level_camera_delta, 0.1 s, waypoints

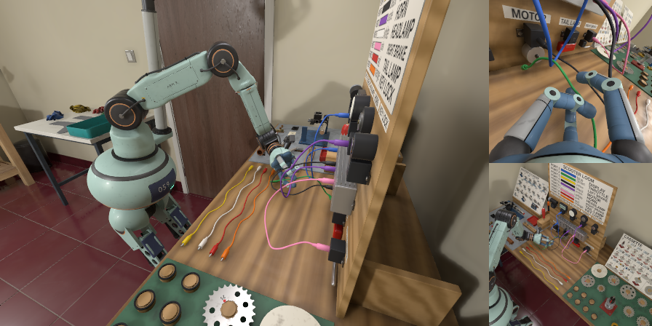R 156 405 616, 30 21 -93, -95 17 -27, 28, tips 0 28 102, 17 9 147, -17 10 147. Base. Camera 1305, -2 48 88, 100 4 0

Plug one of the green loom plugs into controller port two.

R500500500501499500498t500500499i496498500m504497500 B500500500
